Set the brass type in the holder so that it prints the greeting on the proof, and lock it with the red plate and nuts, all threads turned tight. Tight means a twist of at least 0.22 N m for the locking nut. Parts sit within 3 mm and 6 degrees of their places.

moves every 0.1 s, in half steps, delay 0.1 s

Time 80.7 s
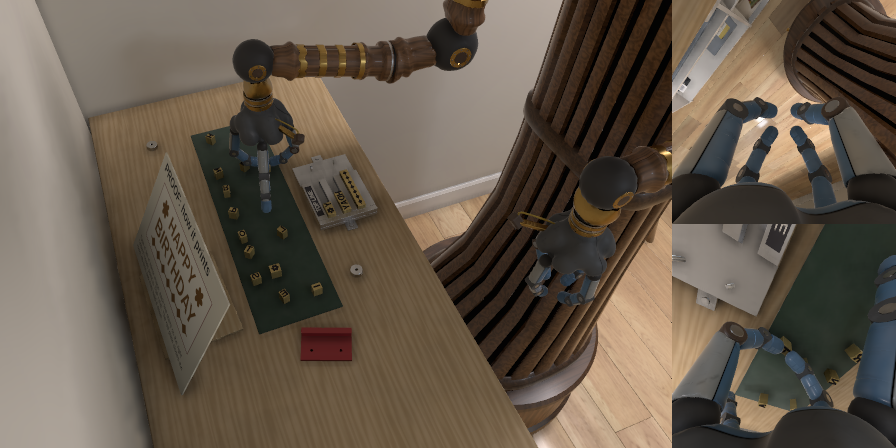C552 R462751493500600500400500492010t500486664i640500663m500516664r360500663e562689520 L605743407500600500458500591034t500527679i527500679m500473678r473500679e702658444

R504458498500496500500i492500505r508500505
R514448491500466500500i492500505r508500505
R523448481500434500500i492500505r508500505
R533466476500412500500i492500505r508500505
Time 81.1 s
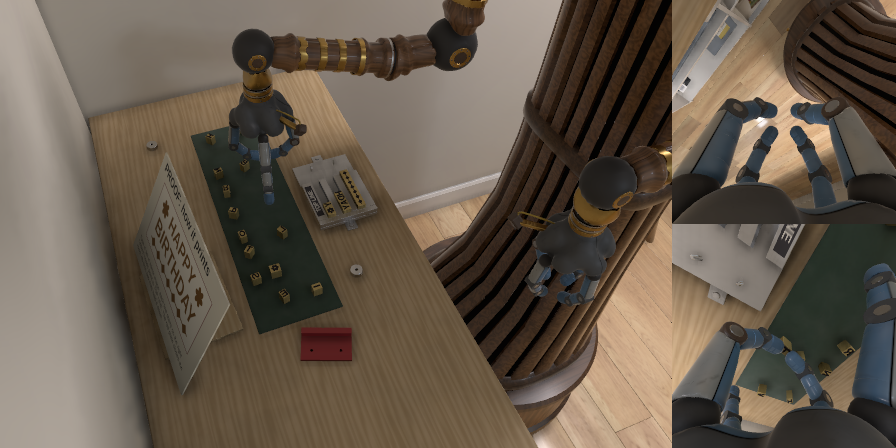C552 R462743492500600500402500481010t500486664i629500670m500516664r370500670e562689520 L605743407500600500458500591034t500527679i527500679m500473678r473500679e702658444

R537484471500398500500i491500505r509500505
R538496470501394499500
R538500470501394499500i495500502r506500503
R537500471500394500500i496500501r505500502
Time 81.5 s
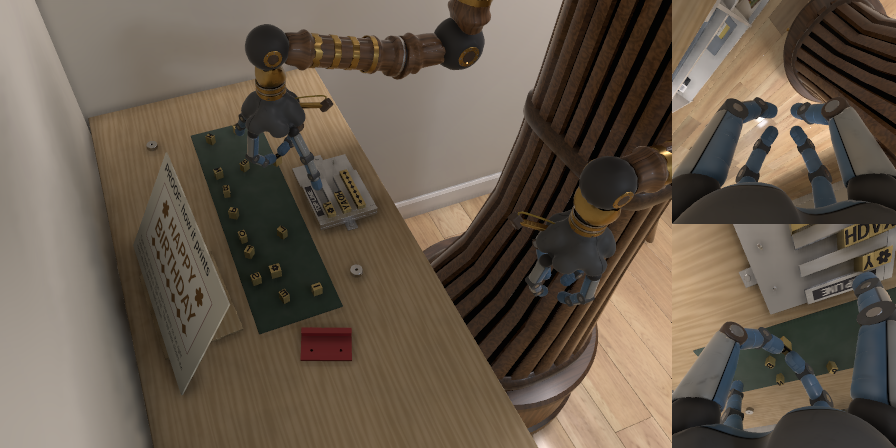C552 R471739485500600500449500414010t500486664i619500676m500516664r380500675e567690522 L605743407500600500458500591034t500527679i527500679m500473678r473500679e702658444

R538498473499394499500
R540498471499394499500
R538498470500394500500
R537500471500394500500
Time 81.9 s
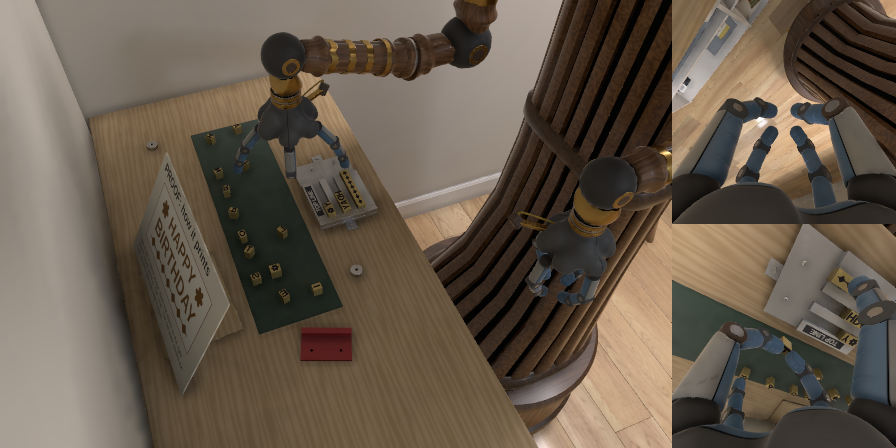C552 R478739479500600500518500402010t500486664i616500676m500516664r385500677e570690524 L605743407500600500458500591034t500527679i527500679m500473678r473500679e702658444

R537500471500394500500
R537498471500396500500
R537498471500396500500
R538500473500394500500
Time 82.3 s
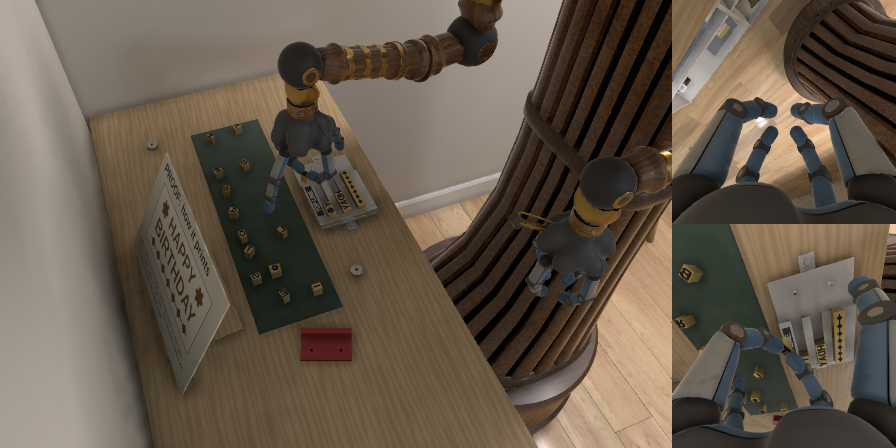C552 R486739473500600500584500445010t500486664i616500676m500516664r385500677e573690526 L605743407500600500458500591034t500527679i527500679m500473678r473500679e702658444

R538504473500396500500
R533516476500410500500
R526530480499430499500
R514532491499462499500
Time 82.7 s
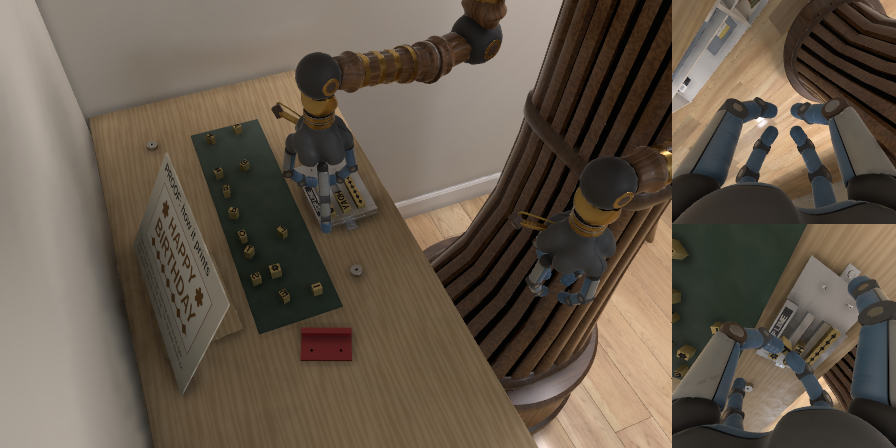C552 R494740467500600500598500519010t500486664i616500676m500516664r385500677e576690527 L606743407500600500458500591034t500527679i527500679m500473678r473500679e702658444

R504524498
R501512501499500501500
hold
R500498503500500500500
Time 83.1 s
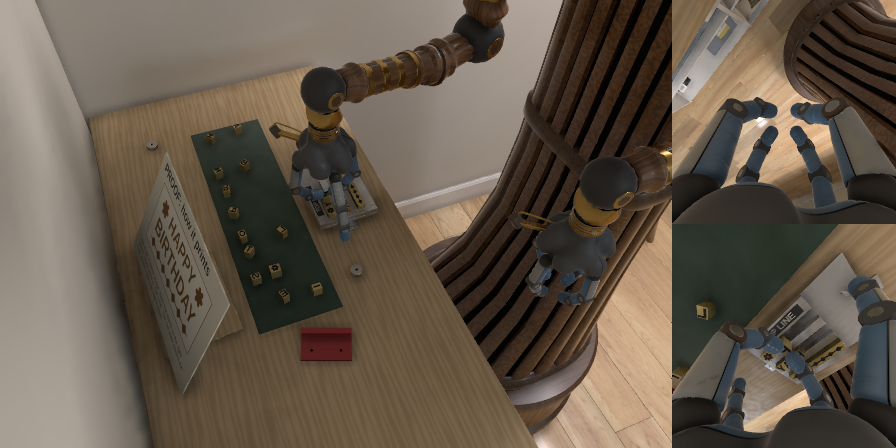C552 R496746465500600500593500536010t500486664i616500676m500516664r385500677e577690529 L605743407500600500458500591034t500527679i527500679m500473678r473500679e702658444

hold
R500498500
hold
hold
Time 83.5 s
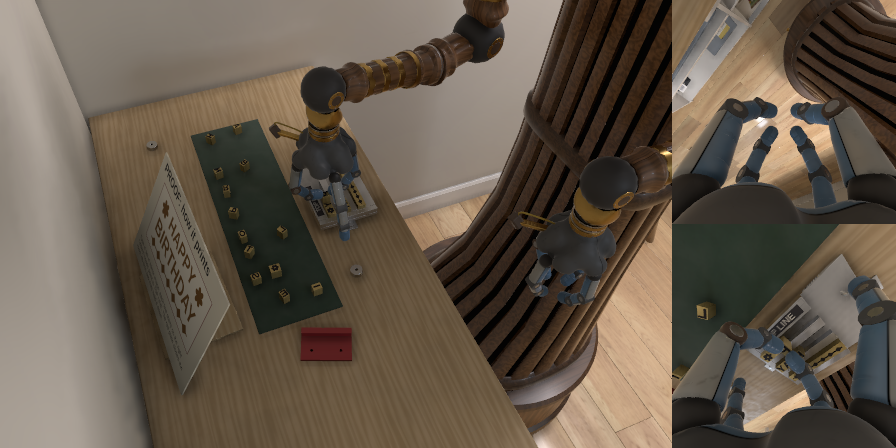C552 R495746465500600500593500536010t500486664i616500676m500516664r385500677e577690528 L605743407500600500458500591034t500527679i527500679m500473678r473500679e702658444

Ri507500496r494500497
Ri509500495r493500496
Ri509500495r493500496
Ri509500495r493500496
Ri508500495r493500496
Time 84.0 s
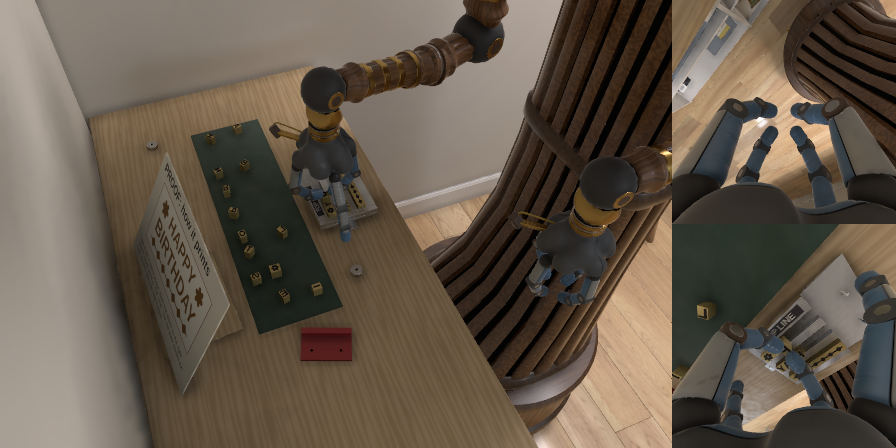C552 R495746465500600500593500536010t500486664i625500672m500516664r378500673e577690528 L606743407500600500458500591034t500527679i527500679m500473678r473500679e702658444

Ri507500495r493500495
R501500501500498500500i506500495r494500496
Ri507500495r494500495
hold
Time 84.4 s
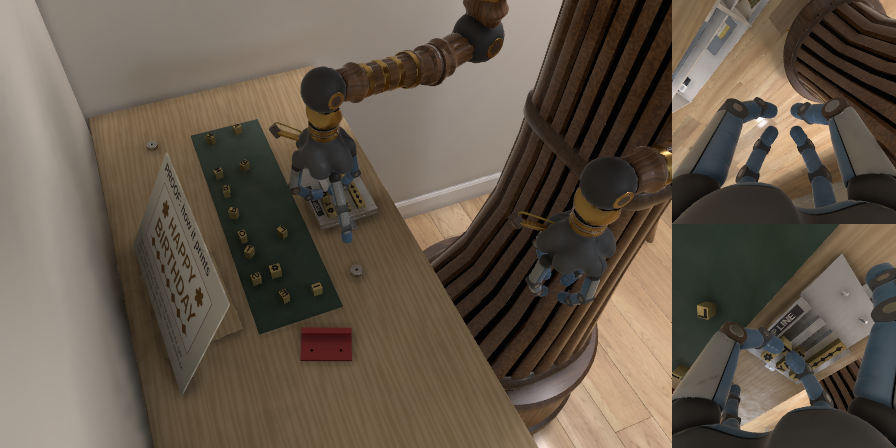C552 R495746465500600500593500536010t500486664i632500666m500516664r371500669e577690528 L606743407500600500458500591034t500527679i527500679m500473678r473500679e702658444

hold
R499502499
R498506496
R500506497
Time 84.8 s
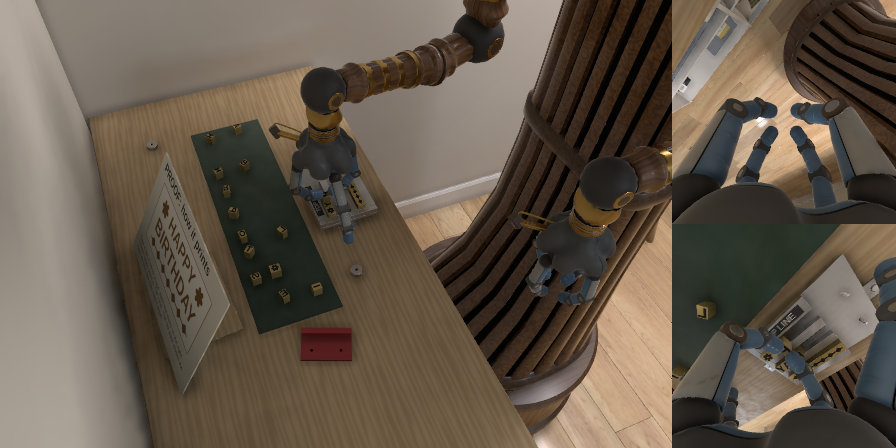C552 R495746465500600500593500536010t500486664i637500663m500516664r367500665e577690528 L606743407500600500458500591034t500527679i527500679m500473678r473500679e702658444

hold
hold
hold
R501506501
R501512499
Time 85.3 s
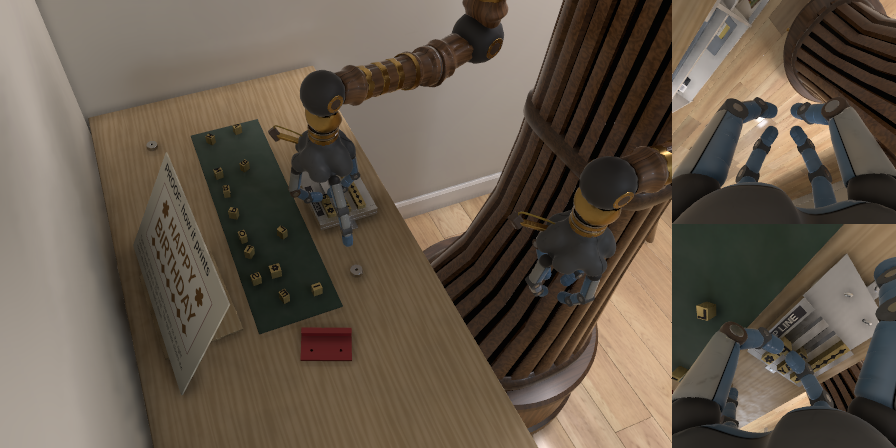C552 R495747465500600500593500536010t500486664i637500663m500516664r367500665e576690528 L606743407500600500458500591034t500527679i527500679m500473678r473500679e702658444

R503510497
R503504494
hold
hold
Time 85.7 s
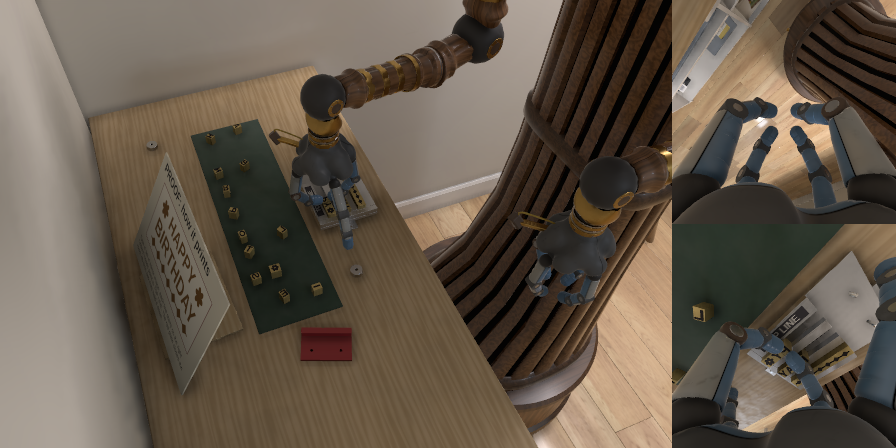C552 R495749464500600500593500536010t500486664i637500663m500516664r367500665e576690528 L606743407500600500458500591034t500527679i527500679m500473678r473500679e702658444

Rt500509492i502500498m500485489r495500496
Rt500503498i501500499m500495497r498500499
Rt500499500i499500500m500501500r501500501
Rt500498500i499500501
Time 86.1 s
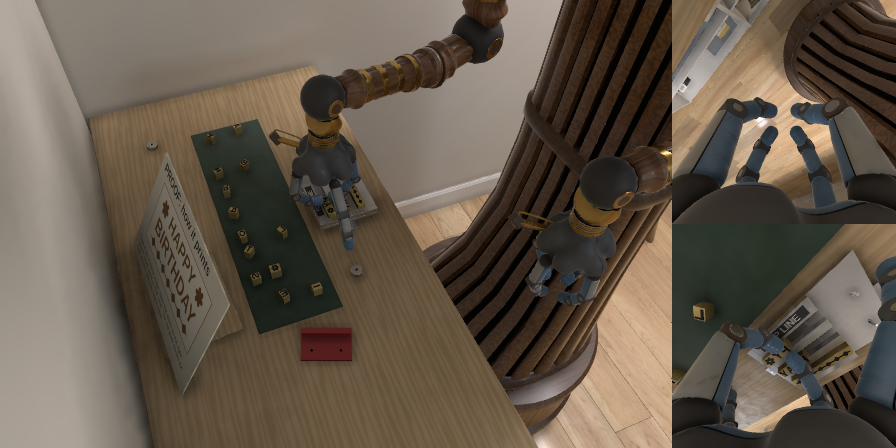C552 R495749464500600500593500536011t500486664i638500662m500516664r364500663e576690528 L606743407500600500458500591034t500527679i527500679m500473678r473500679e702658444

Rt500498500m500503500
R501500501t500497500m500504500
Rt500497500i501500500r499500499
Rm499504501
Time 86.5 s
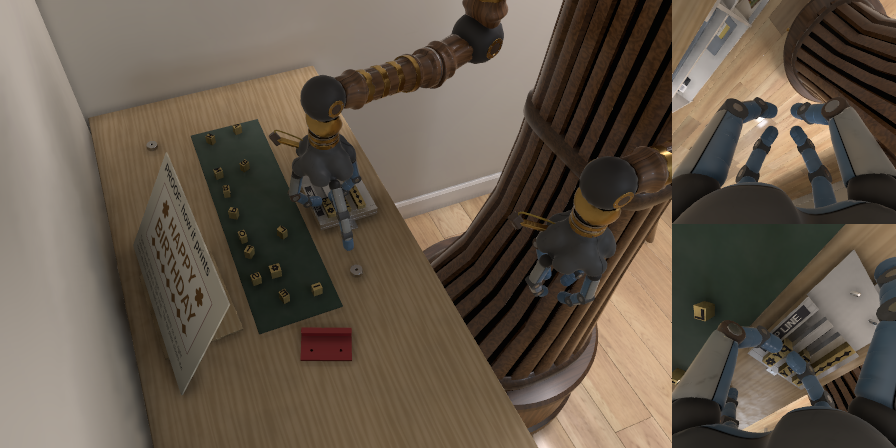C552 R495749464500600500593500537016t500482664i638500663m501518663r367500665e576690528 L606743407500600500458500591034t500527679i527500679m500473678r473500679e702658444

R501498501
R501486501m499504502
R497472500500502500500
R474462496499510501500i503500498m500499500r496500498
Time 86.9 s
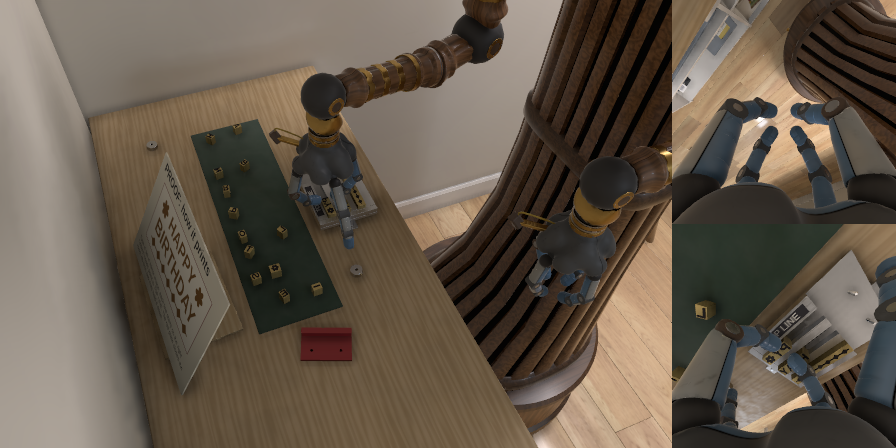C552 R496747464500600500593500536020t500481664i639500663m500521664r366500664e576690528 L606743407500600500458500591034t500527679i527500679m500473678r473500679e702658444

R446462491500520500500t500500499i505500497m500497499r493500497
R412474487500532500500r496500498
R386490483500542500500i504500497r494500496
R375498480500544500500r495500496e416482420
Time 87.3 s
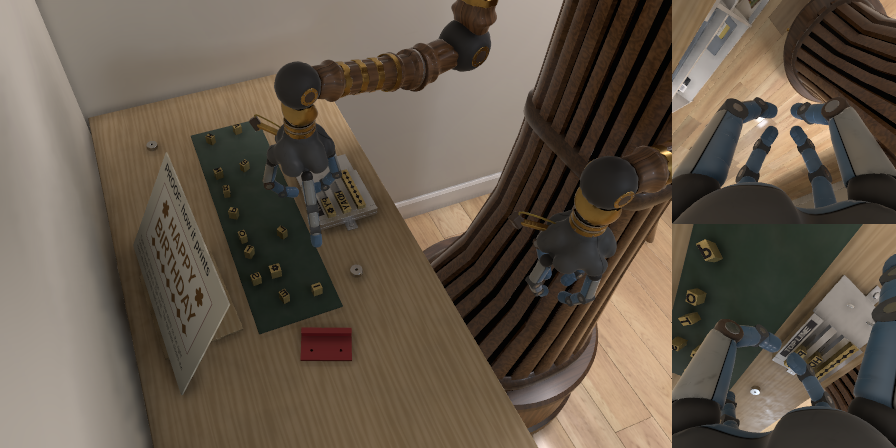C552 R481741462500600500598500518018t500481663i644500659m500519663r360500662e568690520 L606743407500600500458500591034t500527679i527500679m500473678r473500679e702658444

R376498482501544501500
R386498480501542501500t500501500
R395500485500540503500
R426508489500528503500
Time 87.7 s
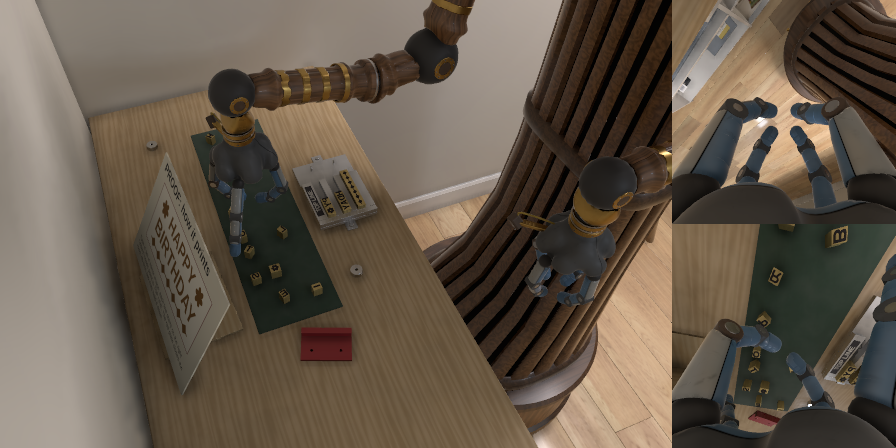C552 R454741457501600500599499485017t500482663i645500658m500519663r355500658e549684503 L605743407500600500458500591034t500527679i527500679m500473678r473500679e702658444

R460516496499514504500
R487512499499506504500
hold
hold
